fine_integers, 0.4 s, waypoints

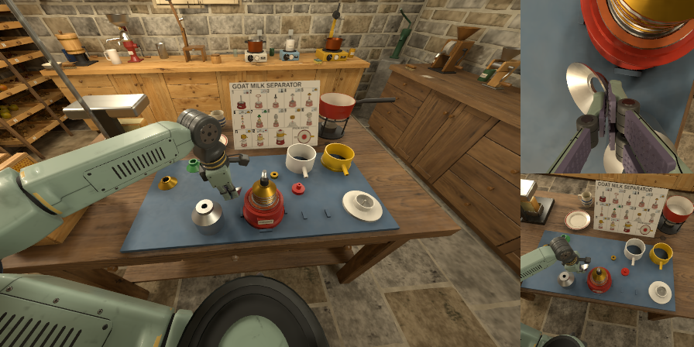R 588 58 95, 7 -14 -99, -99 -15 -5, 1. Base. Head -5 45. Camera 237 -7 528, 70 -6 -71, -9 -100 0
58813,5812,9532,23281,-20087,2264,115,0,0,0,-859,7852

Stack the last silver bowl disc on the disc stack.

60447,6311,11126,23658,-17016,-261,0,0,-2,0,-859,7852
